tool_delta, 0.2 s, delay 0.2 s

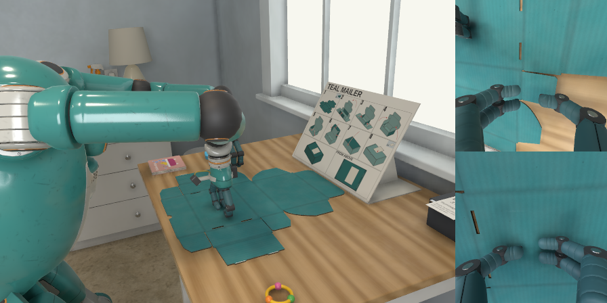R -46 525 933, 1 100 1, -34 -1 94, 20, tips 0 -19 126, 12 18 128, -12 18 128. L -13 478 1146, 10 96 -25, -33 26 91, 25, tips 0 19 127, 12 -23 131, -12 -23 131. Base. Camera 524, -2 34 94, 100 7 0

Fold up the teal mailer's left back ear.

R500498507501501500508t500497503i500504503m500504503 L499521497505500500505t500505502i500500500m500500500 B500500500
